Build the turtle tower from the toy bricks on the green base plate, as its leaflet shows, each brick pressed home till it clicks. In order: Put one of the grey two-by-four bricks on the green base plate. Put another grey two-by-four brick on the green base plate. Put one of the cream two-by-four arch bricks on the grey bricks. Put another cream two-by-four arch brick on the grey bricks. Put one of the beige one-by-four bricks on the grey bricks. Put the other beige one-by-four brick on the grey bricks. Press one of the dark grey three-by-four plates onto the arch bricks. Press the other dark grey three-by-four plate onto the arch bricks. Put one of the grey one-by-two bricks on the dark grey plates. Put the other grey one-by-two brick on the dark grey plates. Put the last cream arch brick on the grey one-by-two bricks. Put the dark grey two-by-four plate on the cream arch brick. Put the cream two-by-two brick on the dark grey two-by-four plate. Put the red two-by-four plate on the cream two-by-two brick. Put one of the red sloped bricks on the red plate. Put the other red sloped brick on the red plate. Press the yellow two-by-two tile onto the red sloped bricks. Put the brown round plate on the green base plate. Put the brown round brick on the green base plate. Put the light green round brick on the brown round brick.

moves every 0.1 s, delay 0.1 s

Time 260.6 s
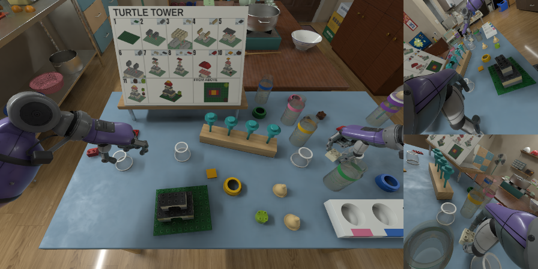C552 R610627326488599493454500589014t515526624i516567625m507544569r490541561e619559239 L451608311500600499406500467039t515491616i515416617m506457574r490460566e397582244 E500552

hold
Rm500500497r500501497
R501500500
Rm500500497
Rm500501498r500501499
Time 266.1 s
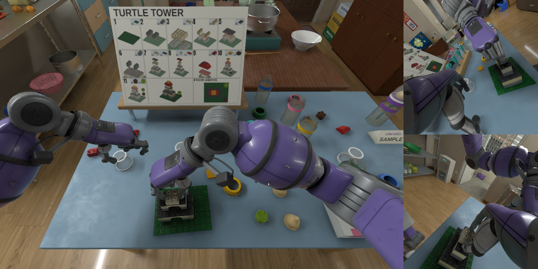C552 R482611287499599487401498489014t517527624i516568625m507545562r490543555e573584275 L451608312500600499406500467039t515491616i515416617m506457574r490460566e397582244 E500552

R500501500
R500500500
R500501500
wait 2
R500501500t500509498i501491498 L496495506500503500500t500495493i500505493
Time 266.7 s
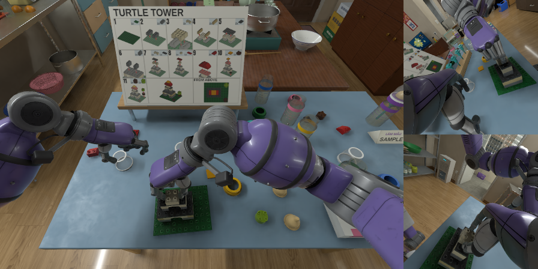C552 R482611287500599487401498489015t516527624i516567625m507545562r490543555e573584275 L451608312500600499406500467039t515491616i515416617m506457574r490460566e397582244 E500552

R500500500t500499500i500499500 L492491512500505500500
Ri500501500 L490487516501507500500t501495493i501504493
R500498500t500499500i500502500 L490487515501508500500t501499499i500499500
R501489500t500498500i500502500 L494491510t500497500i500503499m500500499r500500499
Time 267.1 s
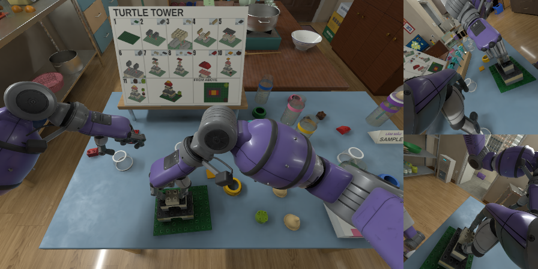C552 R482611287500599487401498489018t516525624i516569625m507545562r490543555e573584275 L448604317500600500403500474031t515485609i516421609m506457574r490460566e397579250 E500552

R505480502501501500500t500498500i500502500 L497497504500502500500t500498498i500502498m501500500r500500501
R523480509502504500500t500495500i500505500m500499504r500498504 Lt500497499i500503499r500500499
R543485515502508500500t499495500m500499506r500497506 Lt501494498i501505499m500500497r500500498
R556491520502511500500r500497507 L501500500t500500499i500499499m500500501r500500501
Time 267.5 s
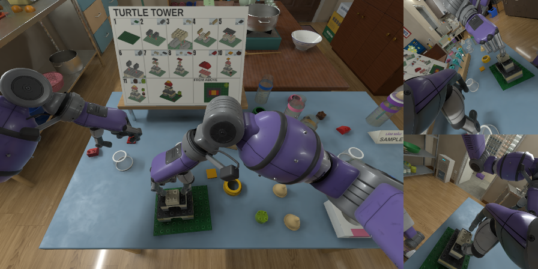C552 R489604289499599489400499493022t516522624i516573625m507544564r490542557e581580274 L447602318500600500403500477028t515483608i516423608m507457574r490460566e398578252 E500552

R559494521503512500500i499501500m500500506r500499506 Lm500500501r500500501
R558495520503511499500m500500506r500500505
R558495521503511499500 Lt500502500i500499500
R560496521503512499500m500500503
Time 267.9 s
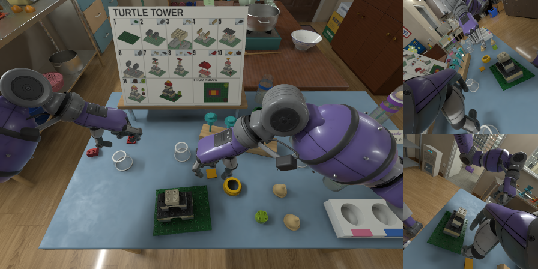C552 R517601299498600494401499512026t516519624i515575625m507544573r490540565e601572263 L447602318500600500403500477028t516483607i516423607m507457574r490460566e397578252 E500552

R559496521502512499500
R558495521502511498500
R556495520503511498500
R547497517503509499500
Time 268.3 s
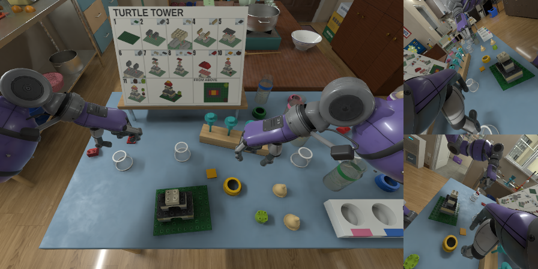C552 R541599308499600498404500529026t516519624i515575625m507543574r490540566e615561251 L447602318500600500403500477029t516483607i516423607m507457574r490460566e397578252 E500552

R534498512502507499500
R518499507
hold
R500500500
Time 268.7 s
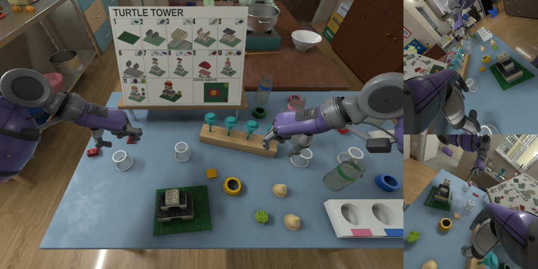C552 R551598311500600500406500535026t516519624i515575625m507543574r490540566e618557247 L446602318500600500403500477029t516484607i516423607m507457574r490460566e397579252 E500552

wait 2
R500500500
B504500500
B515501501
B527502503
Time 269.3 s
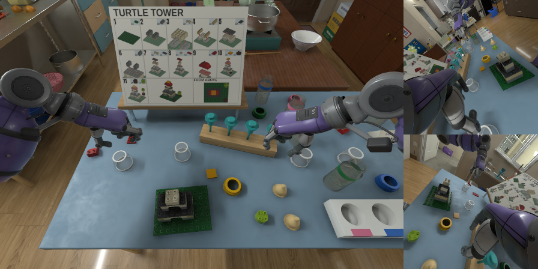C552 R551598311500600500406500535026t516519624i515575625m507543574r490540566e618557249 L447602319500600501403500477029t516483607i516423607m507457574r490460566e397579254 E500552

B531502503
B522502502
hold
hold
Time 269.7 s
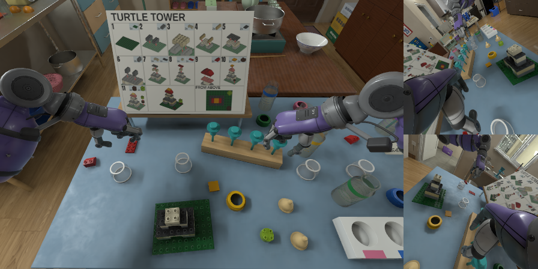C552 R551598311500600500406500535026t516519624i515575625m507543574r490540566e618557245 L446603318500600500403500477029t516483607i516423607m507457574r490460566e397578250 E500552

hold
hold
hold
hold
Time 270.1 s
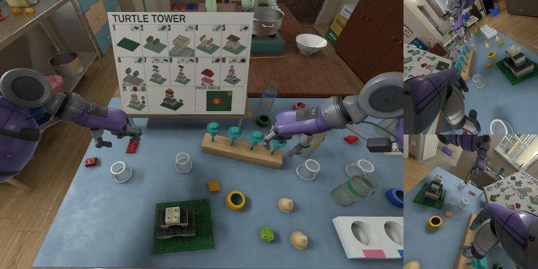C552 R551598311500600500406500535026t516519624i515575625m507543574r490540566e618557247 L447602318500600500403500477029t516484607i516423607m507457574r490460566e397578252 E500552

hold
hold
Le490488500
Le481476500
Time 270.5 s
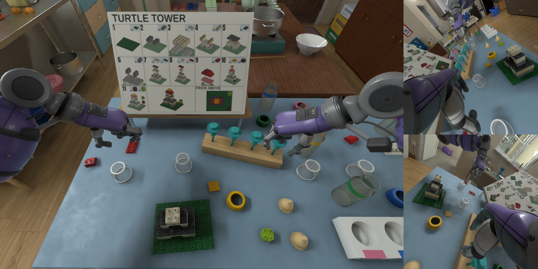C552 R551598311500600500406500535026t516519624i515575625m507543574r490540566e618557247 L447602318500600500403500477029t516484607i516423607m507457574r490460566e396577252 E500552

Le478471500
Le481471501
Le484472501
Le487473502
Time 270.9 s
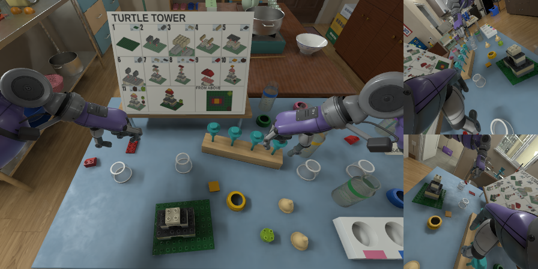C552 R551598311500600500406500535026t516519624i515575625m507543574r490540566e618557247 L446602318500600500403500477029t516484607i516423607m507457574r490460566e388565252 E500552

Le489474502
Le491477503
hold
hold
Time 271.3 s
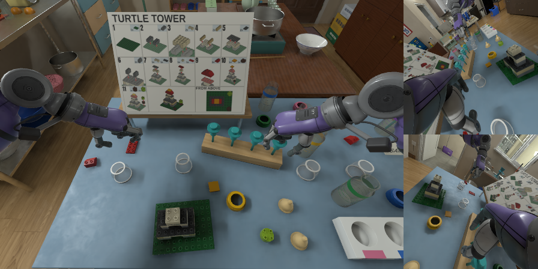C552 R551598311500600500406500535026t516519624i515575625m507543574r490540566e618557247 L446602318500600500403500477029t516484607i516423607m507457574r490460566e384556253 E500552

hold
hold
L495510508500504500500t500498499i500503500
L489521517500508500500t501495499i501505500e510509513
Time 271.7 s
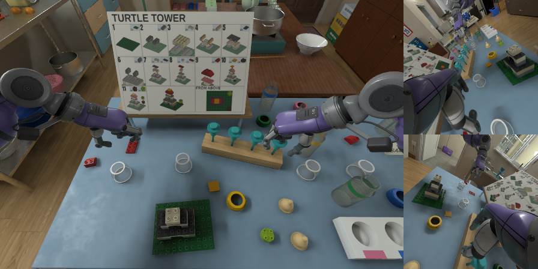C552 R551598311500600500406500535026t516519624i515575625m507543574r490540566e618557247 L446604320500600500402500479028t516483607i516423607m507457574r490460566e385557254 E500552

L483532527500512500500t501495500
L479539532500515500500t500499500i500501500
L483544527500514501500t500496499i500504499m500500498r500500498
L487543520500511501500t500499500i500501500m499500500r500500501
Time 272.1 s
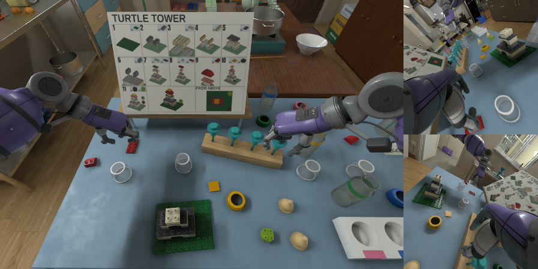C552 R551598311500600500406500535026t516519624i515575625m507543574r490540566e618557247 L438619331501600500400501498022t516479606i517427607m507457574r490460566e394564264 E500552

L493536510500506501500t500498499i500504499m500500499r500500499
L498526504t501500501i500499501m500500501r500500501
L500514501
L500504500
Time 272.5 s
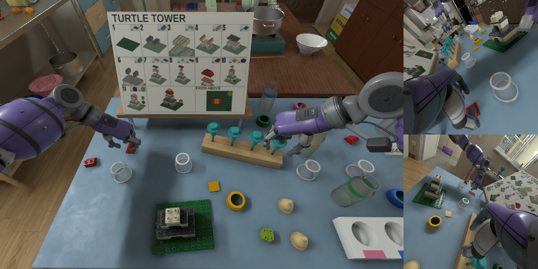C552 R551598311500600500406500535026t516519624i515575625m507543574r490540566e618557247 L437631334500600500400500503019t517477606i517429607m506457574r490460566e400569268 E500552

hold
hold
L500508504
L500515509
